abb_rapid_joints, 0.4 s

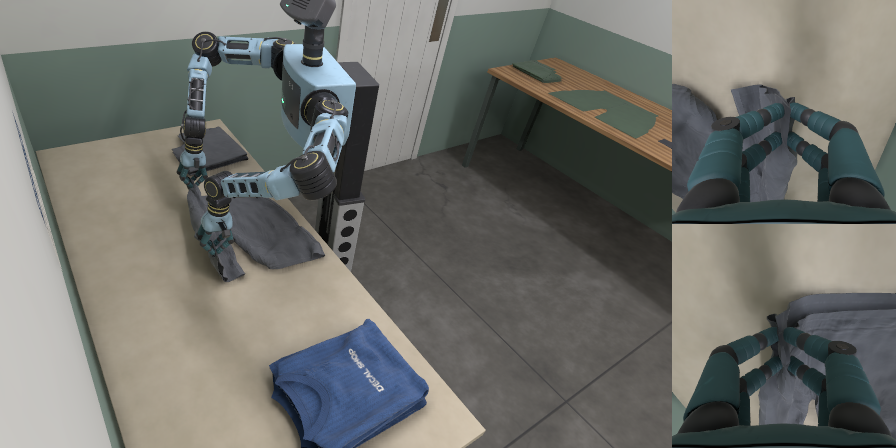R joints 90 31 -125 104 72 -53 -107, 444 -112 112, 12 3 -99, -98 -13 -13, 0, tips 18 -10 128, 19 6 127, -19 8 128, -19 -8 128. L joints 97 68 -124 117 -110 61 62, 428 298 160, 13 3 -99, 98 13 13, 0, tips 19 10 128, 19 -6 127, -19 -8 128, -19 8 128. Torso joints 835. Base. Camera 551 1349 1148, -34 -69 -64, -93 35 12
T_ROB_R: MoveAbsJ [90.0,31.2,-124.9,103.8,71.8,-52.5,-107.3], vmax, fine, tool0;
T_ROB_R: g_MoveTo 0.2;
T_ROB_R: Set_thumb [18.5,-10.3,127.8];
T_ROB_R: Set_index [18.6,6.1,126.6];
T_ROB_R: Set_middle [-18.6,8.1,127.6];
T_ROB_R: Set_ring [-18.6,-8.1,127.6];
T_ROB_L: MoveAbsJ [96.6,67.6,-124.2,116.9,-109.6,60.6,62.4], vmax, fine, tool0;
T_ROB_L: g_MoveTo 0.4;
T_ROB_L: Set_thumb [18.8,10.3,128.1];
T_ROB_L: Set_index [18.6,-6.3,126.8];
T_ROB_L: Set_middle [-18.6,-8.1,128.0];
T_ROB_L: Set_ring [-18.6,8.4,127.8];
Set_torso [834.9];
Set_base [0.0,0.0,0.0];

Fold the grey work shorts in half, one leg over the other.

T_ROB_R: MoveAbsJ [89.9,31.2,-125.0,103.7,71.3,-52.5,-107.0], vmax, fine, tool0;
T_ROB_R: g_MoveTo 0.0;
T_ROB_R: Set_thumb [18.6,14.3,112.9];
T_ROB_R: Set_index [18.6,-27.1,100.2];
T_ROB_R: Set_middle [-18.6,-26.9,100.1];
T_ROB_R: Set_ring [-18.6,27.2,100.0];
T_ROB_L: MoveAbsJ [96.6,67.4,-124.2,116.7,-109.6,60.6,62.4], vmax, fine, tool0;
T_ROB_L: g_MoveTo 0.0;
T_ROB_L: Set_thumb [18.7,-15.6,112.1];
T_ROB_L: Set_index [18.6,27.5,100.3];
T_ROB_L: Set_middle [-18.6,28.0,99.4];
T_ROB_L: Set_ring [-18.6,-27.7,98.7];
Set_base [-83.2,-44.8,5.2];
